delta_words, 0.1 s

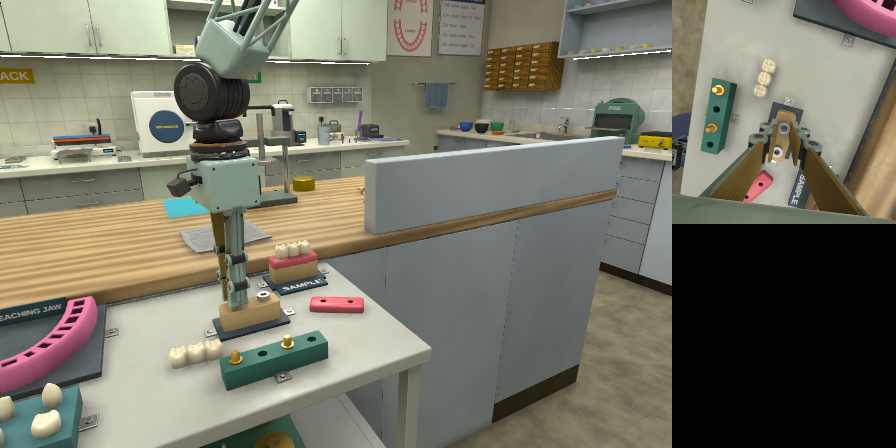R -188 333 650, 0 100 0, -57 0 82, 22. Camera 408, 0 31 95, 100 1 0

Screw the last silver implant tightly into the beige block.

R left 1 down 3 near 1 cw 21 close 22
